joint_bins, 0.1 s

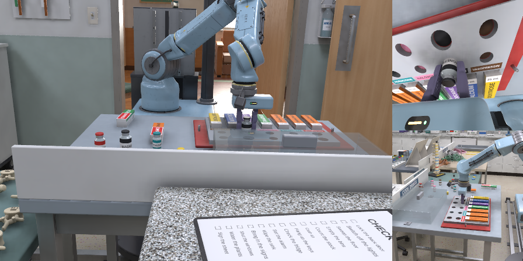R joints -64 50 -54 99 -114 -67 8, 516 265 898, 0 0 -100, 2 -100 0, 27. Torso joints 489. Base. Camera 1495 142 1189, -95 0 -30, -1 100 3

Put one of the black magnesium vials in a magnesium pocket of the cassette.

128 128 128 128 128 128 128 139 128 128 128 128
